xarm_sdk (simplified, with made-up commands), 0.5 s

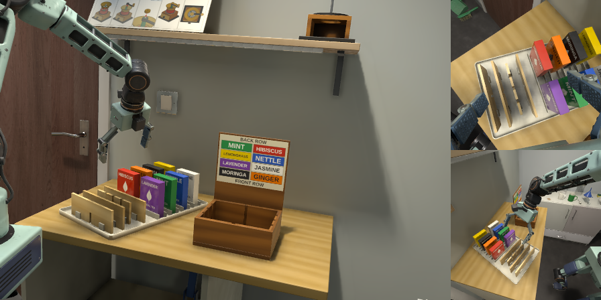R 545 -146 212, 44 22 -87, 74 -64 21, 138. Base. Camera -654 -468 503, 98 1 -21, 3 -100 8
arm.set_servo_cartesian([544.7, -145.8, 212.5, 166.5, -26.5, 55.0])
arm.set_gripper_position(850)
base.move(0.0, 0.0, 0.0)

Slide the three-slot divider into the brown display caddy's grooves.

arm.set_servo_cartesian([537.0, -134.0, 205.2, 177.1, -24.8, 53.4])
base.move(-0.2, 0.0, 0.0)
